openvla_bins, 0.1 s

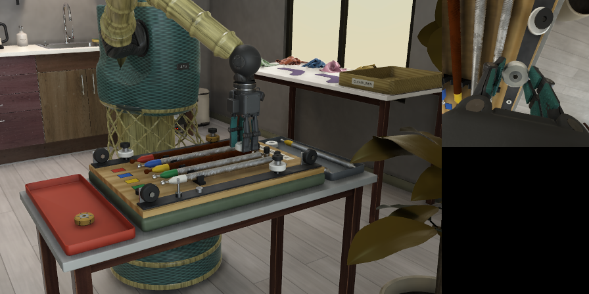R 65 -13 1363, 0 96 29, 54 25 -81, 47. Base. Camera 556, -1 -96 -29

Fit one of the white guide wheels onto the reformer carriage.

113 132 117 128 128 128 86 128 128 128
